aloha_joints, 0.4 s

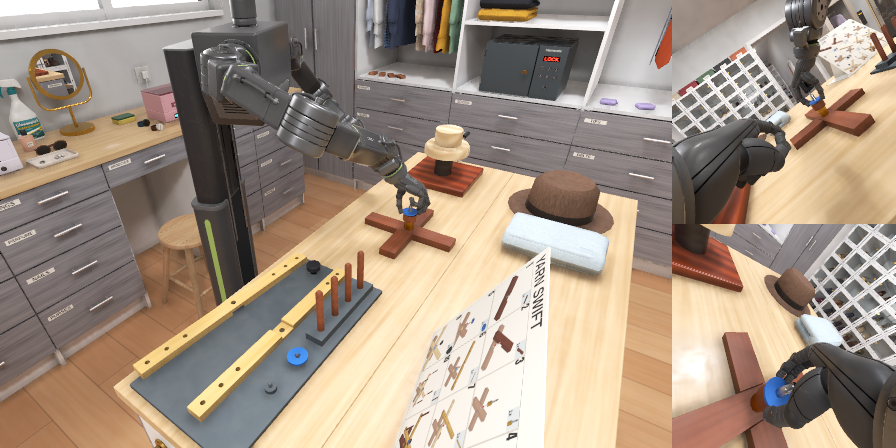R joints 81 42 -114 107 33 -51 82, 520 -133 78, -1 0 -100, 98 20 -1, 35, tips 13 13 105, 20 61 106, 6 61 106, -8 34 54, -18 33 49. L joints 13 50 -56 123 -3 -30 54, 417 74 76, 30 -34 -89, -77 47 -44, 0, tips 28 -66 79, 24 -92 102, 4 -33 54, -8 -32 49, -18 -32 46. Torso joints 840. Base. Camera 499 -1090 629, -16 83 -54, 98 18 -1
[0.224, 0.874, -0.971, 2.147, -0.053, -0.530, 0.941, 0.00, 0.028, -0.066, 0.079, 0.024, -0.092, 0.102, 0.004, -0.033, 0.054, -0.008, -0.032, 0.049, -0.018, -0.032, 0.046, 1.421, 0.737, -1.989, 1.866, 0.569, -0.883, 1.424, 0.44, 0.013, 0.013, 0.105, 0.020, 0.061, 0.106, 0.006, 0.061, 0.106, -0.008, 0.034, 0.054, -0.018, 0.033, 0.049, 0.840, 0.000, 0.000, 0.000]

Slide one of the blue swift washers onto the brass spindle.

[0.224, 0.874, -0.970, 2.148, -0.054, -0.530, 0.941, 0.00, 0.028, -0.066, 0.079, 0.024, -0.092, 0.102, 0.004, -0.033, 0.054, -0.008, -0.032, 0.050, -0.018, -0.032, 0.046, 1.432, 0.743, -1.985, 1.879, 0.582, -0.891, 1.417, 0.39, 0.013, 0.016, 0.105, 0.020, 0.060, 0.106, 0.006, 0.060, 0.105, -0.008, 0.034, 0.054, -0.018, 0.033, 0.049, 0.840, 0.000, 0.000, 0.000]
